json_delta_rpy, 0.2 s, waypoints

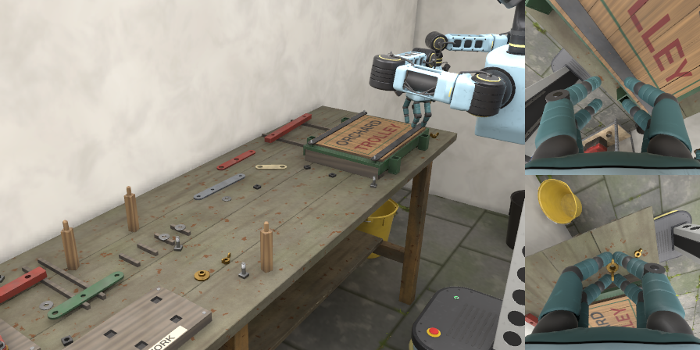R 409 -323 953, 0 0 -100, -94 35 0, 0, tips 18 -7 130, 19 8 131, -19 7 131, -19 -7 130. L 358 -59 947, 0 1 -100, 76 -64 0, 30, tips 18 23 131, 19 -23 131, -19 -23 131, -19 23 131. Base. Camera -288 1703 1593, 54 -73 -42, -80 -59 -1

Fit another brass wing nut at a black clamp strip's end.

{"right": {"position": {"x": -0.2, "y": 0.2, "z": 0.1}, "rotation": {"roll": -0.1, "pitch": 0.3, "yaw": 0.5}, "thumb": {"thumb_x": 0.0, "thumb_y": 11.5, "thumb_z": -5.8}, "index": {"index_x": 0.0, "index_y": -18.0, "index_z": -10.0}, "middle": {"middle_x": 0.0, "middle_y": -17.8, "middle_z": -10.0}, "ring": {"ring_x": 0.0, "ring_y": 17.2, "ring_z": -9.8}}, "left": {"position": {"x": 0.0, "y": 0.5, "z": -0.5}, "rotation": {"roll": 0.1, "pitch": 0.3, "yaw": 0.2}, "thumb": {"thumb_x": 0.0, "thumb_y": 0.2, "thumb_z": 0.0}, "index": {"index_x": 0.0, "index_y": -0.7, "index_z": 0.4}, "middle": {"middle_x": 0.0, "middle_y": 0.1, "middle_z": 0.2}, "ring": {"ring_x": 0.0, "ring_y": 0.7, "ring_z": 0.4}}, "base": {"forward": -4.6, "left": -75.4, "turn_left": -0.1}}
